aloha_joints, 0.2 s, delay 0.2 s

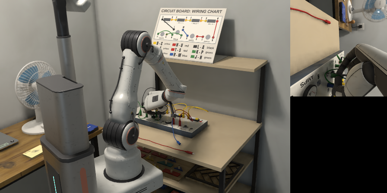R joints -15 15 124 -86 -64 9, 505 325 817, 52 48 -71, -67 74 0, 0, tips 24 53 155, 26 79 157, 9 64 90, -14 61 80, -31 59 73. Torso joints 380. Camera -537 -967 1519, 56 75 -34, 79 -61 -5
[-0.269, 0.256, 2.170, -1.506, -1.117, 0.155, 0.00, 0.024, 0.053, 0.155, 0.026, 0.079, 0.157, 0.009, 0.064, 0.090, -0.014, 0.061, 0.080, -0.031, 0.059, 0.073, 0.380]

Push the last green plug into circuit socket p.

[-0.274, 0.263, 2.168, -1.502, -1.111, 0.149, 0.00, 0.025, 0.057, 0.152, 0.027, 0.073, 0.154, 0.009, 0.064, 0.090, -0.014, 0.061, 0.080, -0.030, 0.059, 0.073, 0.380]
